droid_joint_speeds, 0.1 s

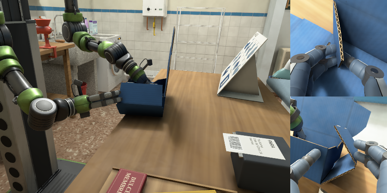R joints 24 -14 77 87 -87 -49, 457 -153 938, 87 45 19, 37 -87 33, 57, tips 0 -40 145, 12 34 146, -12 34 146. L joints -31 -5 91 -23 -34 150, 542 77 885, 56 41 -72, 56 -83 -3, 0, tips 0 5 144, 12 -10 146, -12 -7 146. Torso joints 740. Base. Camera 715 -779 1206, -23 90 -37, 97 25 3

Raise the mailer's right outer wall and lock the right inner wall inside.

[0.00, -0.01, -0.03, 0.20, -0.01, 0.68, 0.57, 0.000, -0.065, 0.009, 0.000, 0.080, 0.008, 0.000, 0.083, 0.009, 0.00, 0.00, 0.00, 0.00, 0.00, 0.00, 1.00, 0.000, 0.000, 0.000, 0.000, 0.000, 0.000, 0.000, 0.000, 0.000, 0.000, 0.000, 0.000, 0.00]
